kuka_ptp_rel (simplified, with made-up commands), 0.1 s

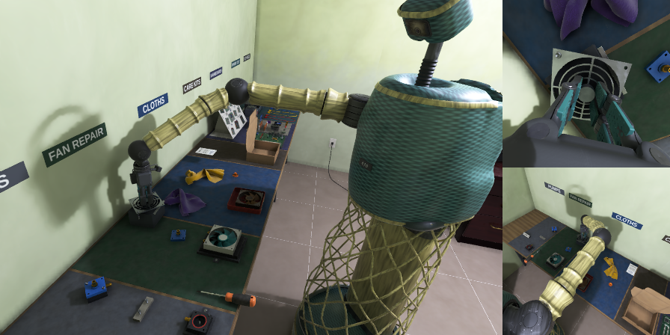R joints 96 38 51 59 -66 -63 6, 932 -454 109, 1 0 -100, -13 99 0, 25. Torso joints 821. Base. Camera 941 659 858, -36 -80 -48, -92 38 6

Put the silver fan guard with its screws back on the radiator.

PTP_REL {A1 0.66, A2 0.25, A3 0.13, A4 0.41, A5 -0.12, A6 -0.58, A7 0.15}
GRIP(1.1)
SET_torso({t1 3.6})
